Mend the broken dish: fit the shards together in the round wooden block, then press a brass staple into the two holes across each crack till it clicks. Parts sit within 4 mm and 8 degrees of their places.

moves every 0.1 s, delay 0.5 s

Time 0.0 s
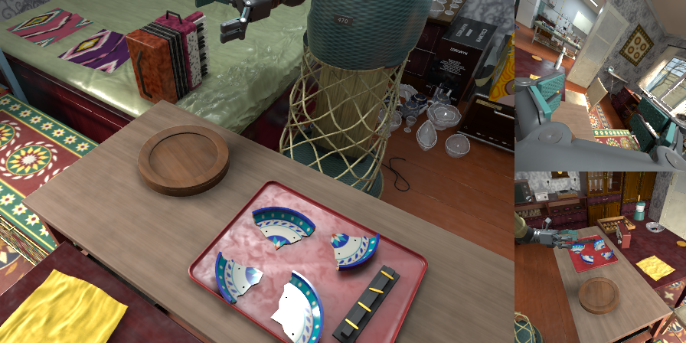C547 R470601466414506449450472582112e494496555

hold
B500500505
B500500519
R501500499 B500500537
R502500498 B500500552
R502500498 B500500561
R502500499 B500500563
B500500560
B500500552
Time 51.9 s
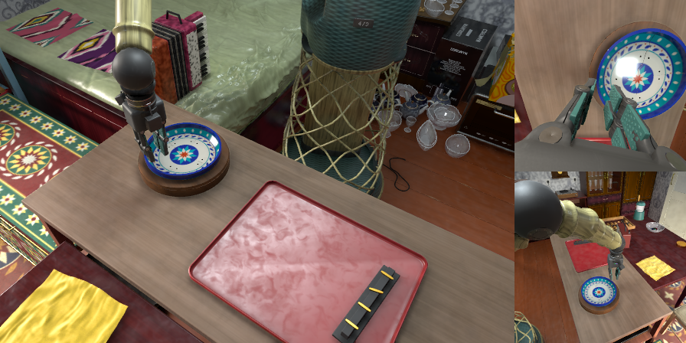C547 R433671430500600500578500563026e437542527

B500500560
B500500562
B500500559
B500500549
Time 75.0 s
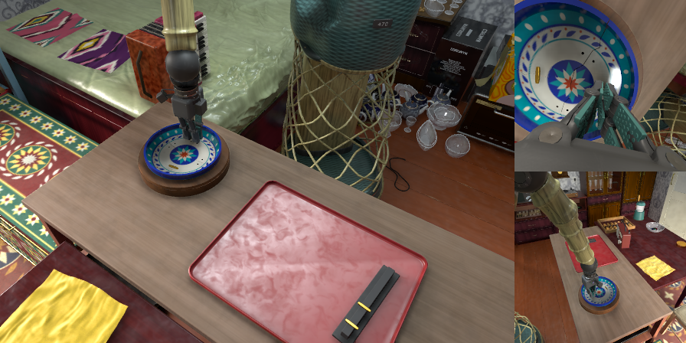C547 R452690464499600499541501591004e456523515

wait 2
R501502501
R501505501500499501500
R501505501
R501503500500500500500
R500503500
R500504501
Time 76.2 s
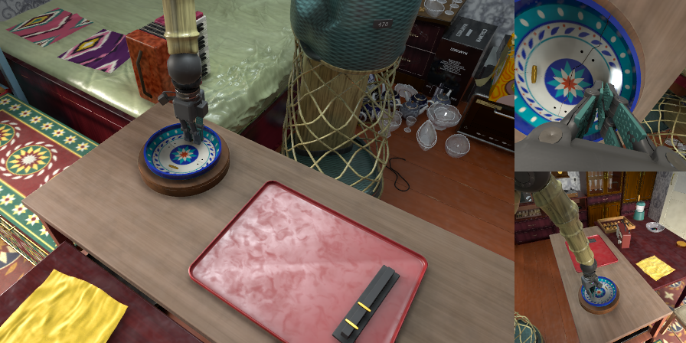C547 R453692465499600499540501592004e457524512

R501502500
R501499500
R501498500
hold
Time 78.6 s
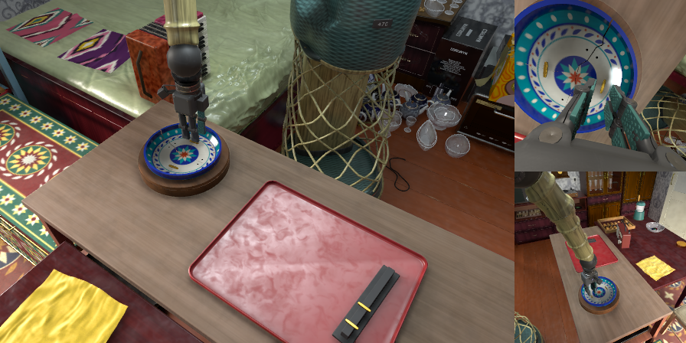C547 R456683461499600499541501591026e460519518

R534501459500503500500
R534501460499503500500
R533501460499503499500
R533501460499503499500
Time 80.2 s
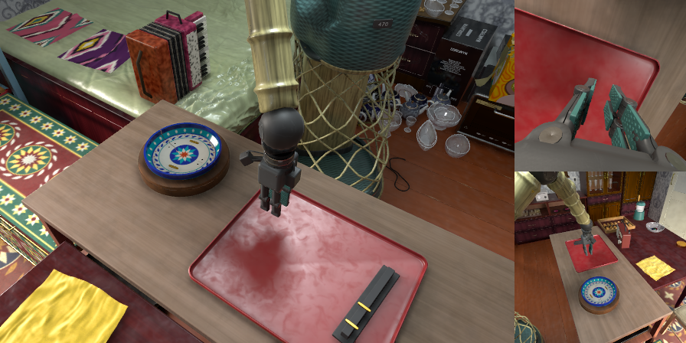C547 R513681390500600500556500583026e498533469

R533501460499503499500e524524480
R534501459499502500500
R534501459499502500500
R533502460499503500500
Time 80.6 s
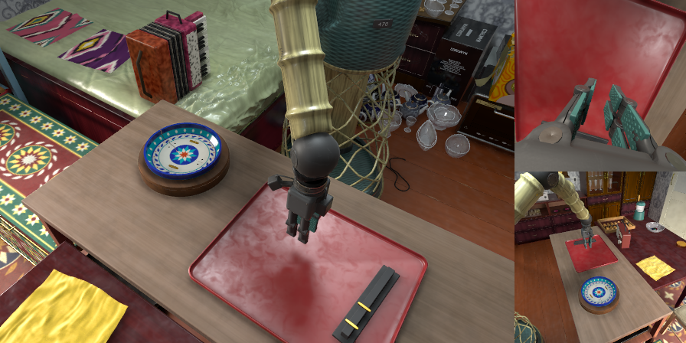C547 R527681372500600500560500580026e508542459

R530506463
R527511467499502500500
R520515475
R512516486
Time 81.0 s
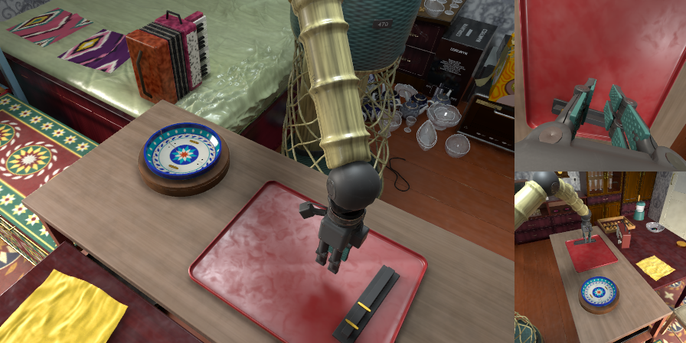C547 R542681354500600500563500577026e520554450

R504514494
R501509499
R500504500
hold
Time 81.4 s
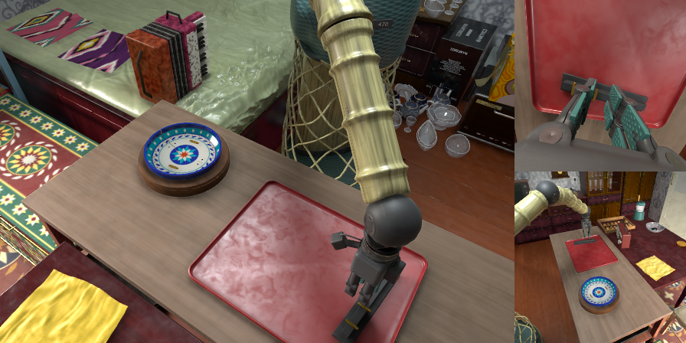C547 R553686340500600500566500575026e531569442

hold
hold
hold
hold
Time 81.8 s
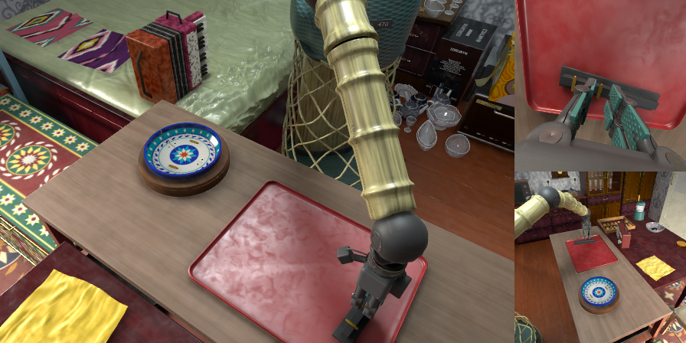C547 R554690338500600499566500575026e532573441

hold
R499500500
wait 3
R500504501499501499488
R500509500
R500509500
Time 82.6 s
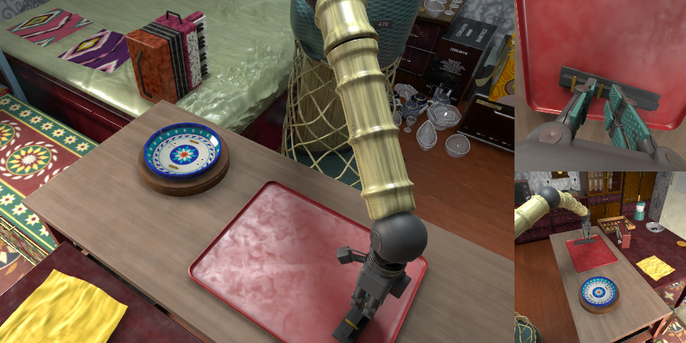C547 R554690338500600499566501575026e532573441

R501506500
R501502500
hold
hold
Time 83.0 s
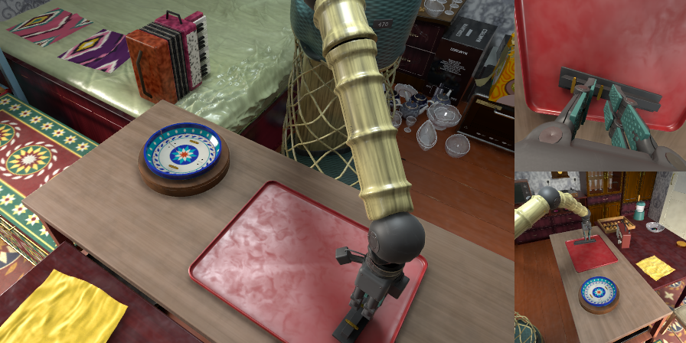C547 R554692338501600498567501575015e531573441

hold
R500500500500501500486
hold
hold
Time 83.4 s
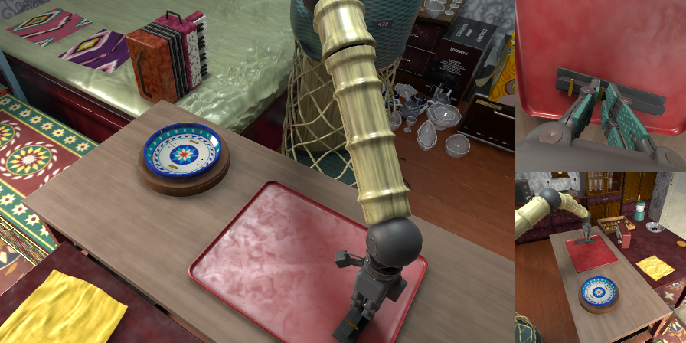C547 R554694338501600498566501575014e532575440

hold
R500496501
R500491501
R499483501500501500500
R497476504500503500500
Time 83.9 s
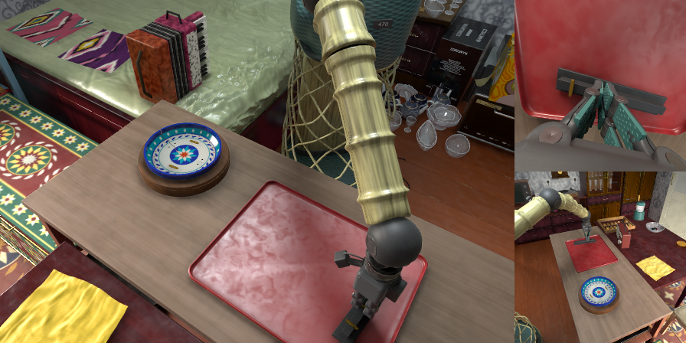C547 R554694338501600498567501574004e532575440

R490473511500505500500
R490482511500505500500
hold
hold
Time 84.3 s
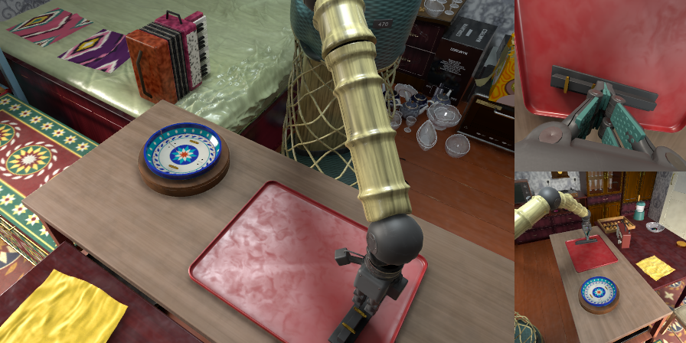C547 R554690339501600498568501574000e531572441

hold
hold
R500504497500499500526
R501510491
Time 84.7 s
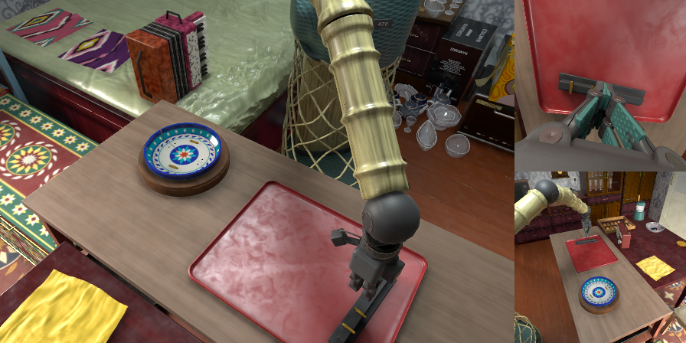C547 R551683342501600497572501570000e529564444

R501515487500499500500
R501514487500498500500
R501509491
R501505495
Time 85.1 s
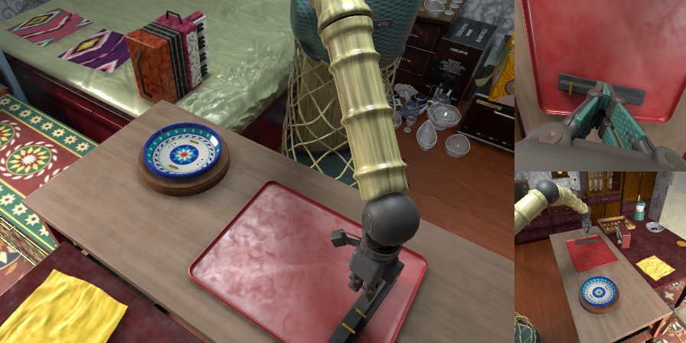C547 R551683341501600498571501570000e529565444

hold
hold
hold
hold
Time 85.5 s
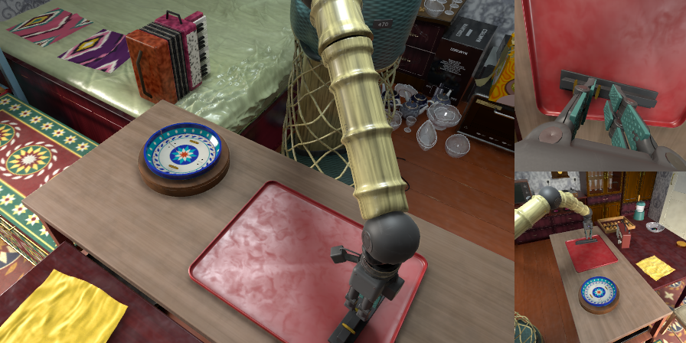C547 R551689336501600498570500572026e531574441

R500505500500501500488
R500510499
R501510499
R501506500
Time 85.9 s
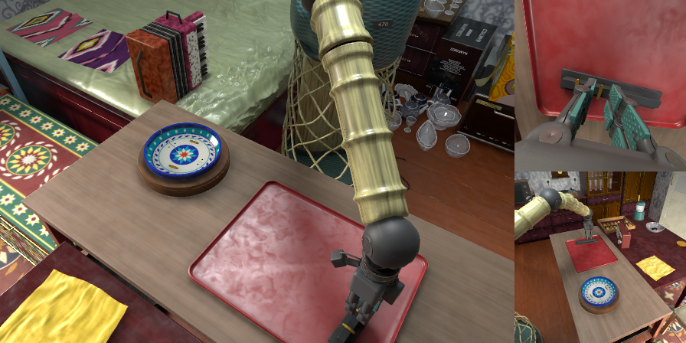C547 R551690336501600498570500572026e531575440

hold
R500500501
R500500500
hold
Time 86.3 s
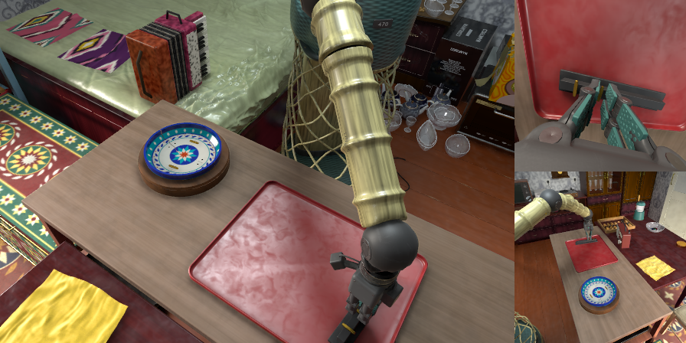C547 R551693335501600498570500571014e531577440

hold
hold
R500499500500501500486
hold
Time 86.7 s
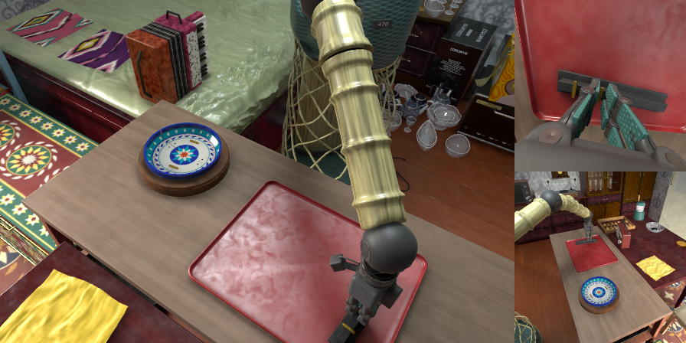C547 R551694335501600498570500571014e531577439

hold
hold
hold
R501498501
R500497501
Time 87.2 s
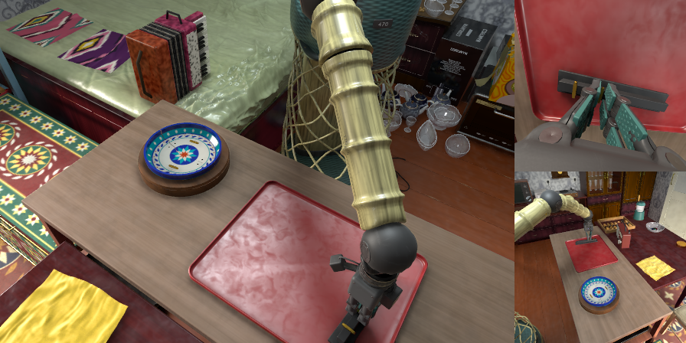C547 R551694335502600498571500570000e531577439

R500495500
R500494500
R501492500
R500493500
hold
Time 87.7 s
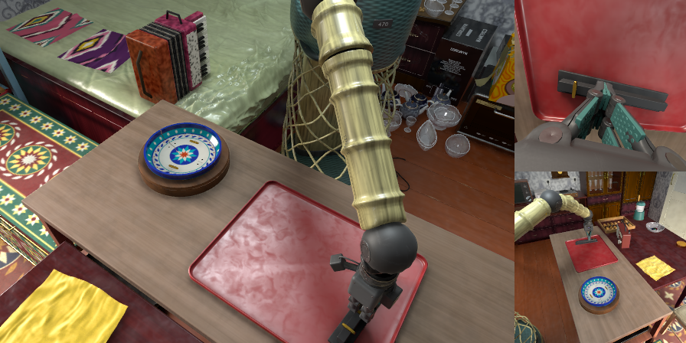C547 R551693335502600498571500570000e531577440

hold
hold
R501500501500500501514
R501501501
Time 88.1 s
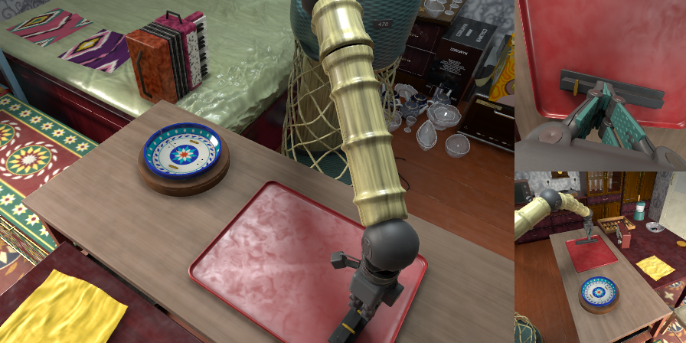C547 R551690335502600498571500570000e531575440

R501502501
R500504500
R500506500
R501506500
R501504500
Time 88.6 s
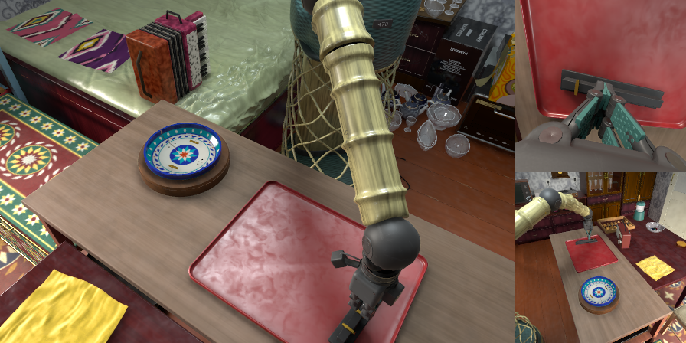C547 R551691335501600498571501570010e532575440

R500503500
R500503501
hold
R500501500
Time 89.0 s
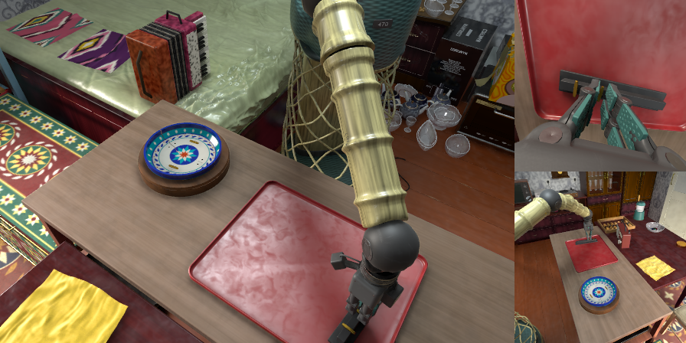C547 R551693335501600498571501570014e532577440

hold
hold
hold
R501499500500500500486
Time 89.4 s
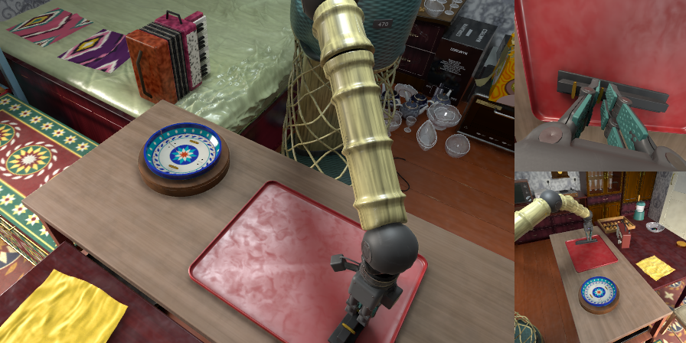C547 R551694335501600498571501570014e532577439

hold
hold
R500500501
R500497501
R500492500
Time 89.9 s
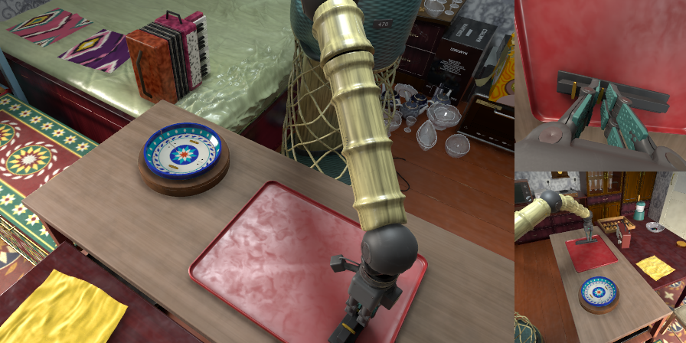C547 R551694335501600498571501570011e532578439

R499483501500501500500
R497475504500503500500
R491470512500506500500
R481472523500508500500
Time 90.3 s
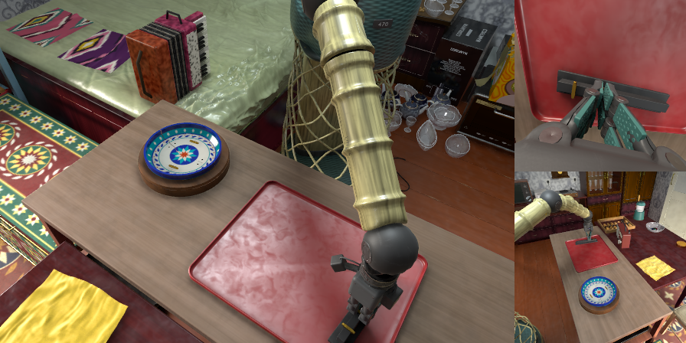C547 R551694335501600498571501570005e532577439

R473478532500510500500
R467488537501512500500
R466495539501512500500
R466499540501513500500
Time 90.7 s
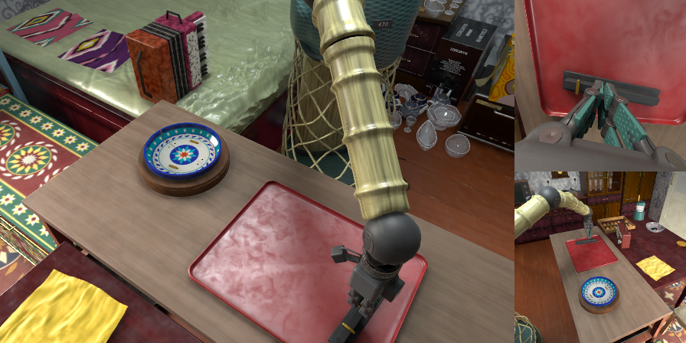C547 R549685338501600498574501567005e530568442

R466499540501514500500
R466499540501514500500
R466499539501514500500
R466500539501514501500
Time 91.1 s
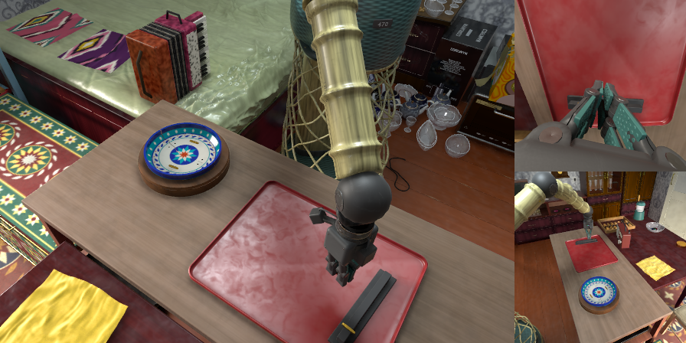C547 R536679353501600497584501554005e522551451

R467500540501515501500
R467499540501515500500
R466499540501515500500
R466499539501515500500
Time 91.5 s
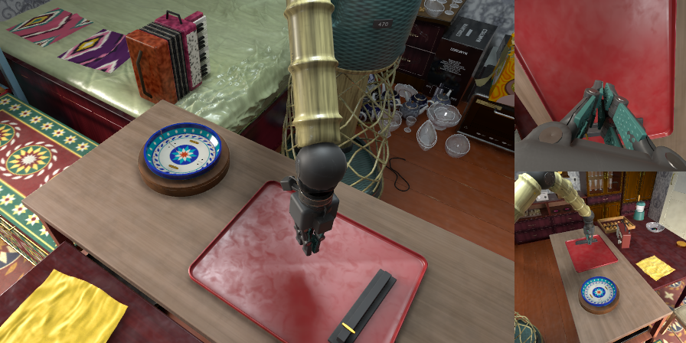C547 R521679370501600497594500535005e514539460

R466499539501515501500
R467499539501515501500
R467499540500514500500
R466500540500514500500
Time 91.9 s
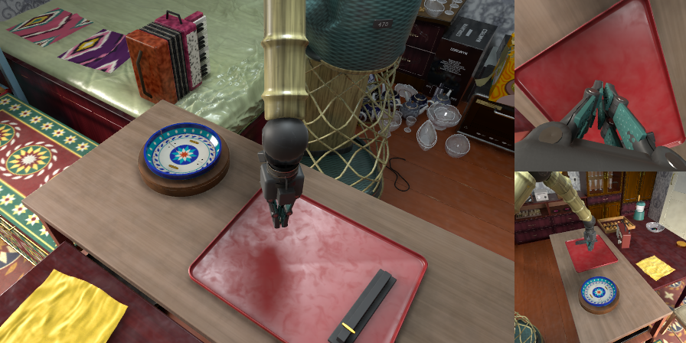C547 R507679388501600498599500513005e509530468

R466500539501514501500
R467499539501514501500
R468499539501513500500
R467499540500513500500
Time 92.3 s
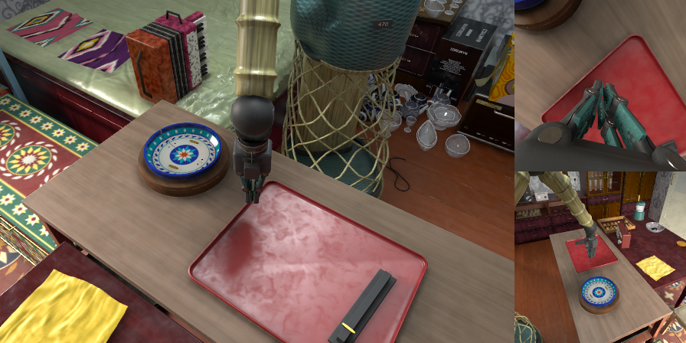C547 R492679405500600498600499490005e503523476

R466500539500513500500e481493519
R467502539501512501500e481495518
R470507535501510501500e482499512
R476516529501509500500e484506503
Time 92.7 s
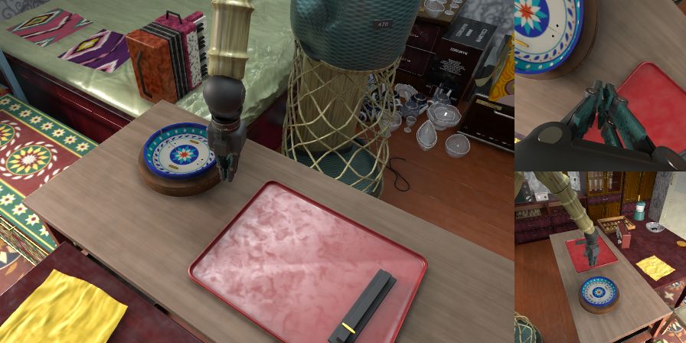C547 R477679423500600498595499470005e496519484

R484521519501507500500e487511494
R493521509
R498515502500501501500
R501509501
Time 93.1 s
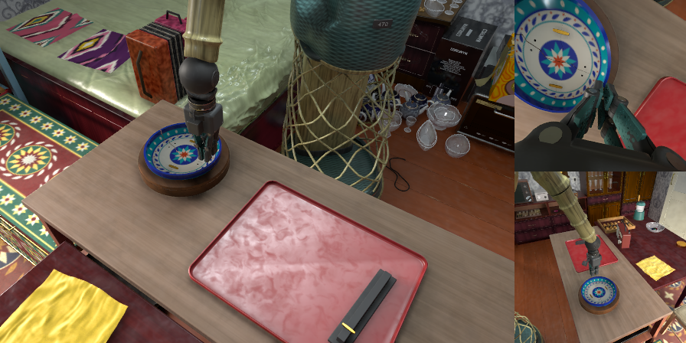C547 R463680440500600498588499453005e487516492

R501504500
hold
hold
hold
